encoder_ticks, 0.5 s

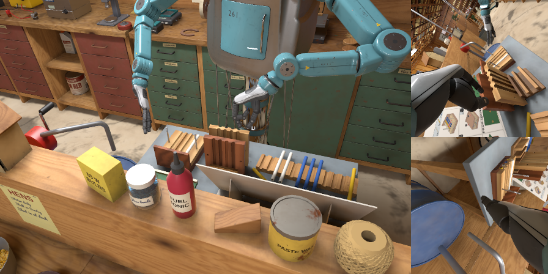R joints 29 57 -68 92 15 -17 -33, 473 -320 73, 73 -33 -60, 17 94 -31, 28, tips 55 104 74, 27 143 97, 4 150 106. L joints 41 59 -64 123 47 -47 -2, 403 181 205, 25 8 -97, -47 88 -5, 6, tips 15 -32 124, 15 -62 126, 6 -44 74. Torso joints 505. Base. Camera 1099 591 835, -59 -49 -64, -59 80 -6
2382,2695,1273,3098,2221,1853,1674,28,55,104,74,27,143,97,4,150,106,2519,2725,1322,3447,2585,1512,2020,6,15,-32,124,15,-62,126,6,-44,74,505,0,0,2048

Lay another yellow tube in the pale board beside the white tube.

2382,2695,1273,3098,2221,1852,1674,28,55,104,74,27,143,97,4,153,102,2450,2786,1390,3458,2538,1497,2251,6,15,-32,124,15,-62,126,6,-44,74,505,0,0,2048
